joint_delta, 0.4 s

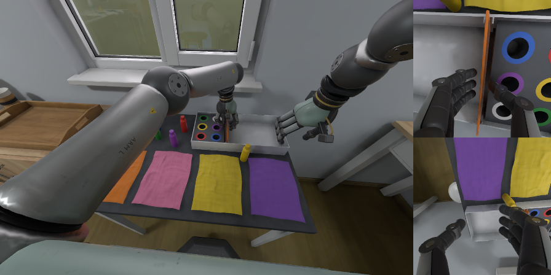R joints 149 45 -130 125 -70 25 73, 467 -248 231, 17 0 -98, 1 100 0, 62, tips 0 -41 145, 23 39 146, 0 39 146, -23 39 146. L joints 103 -17 -141 35 -54 57 67, 671 -53 70, -5 -13 -99, 0 99 -13, 21, tips 0 20 144, 23 -18 147, 0 -19 147, -23 -19 146. Torso joints 605. Base. Head 5 48. Camera 133 5 570, 66 6 -75, 9 -100 0

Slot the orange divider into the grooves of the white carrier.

R499499500499500500500501t500500500i500500500m500500500r500500500 L502501500501499501499505t500505502i500499500m500500500r500500500 B500500500
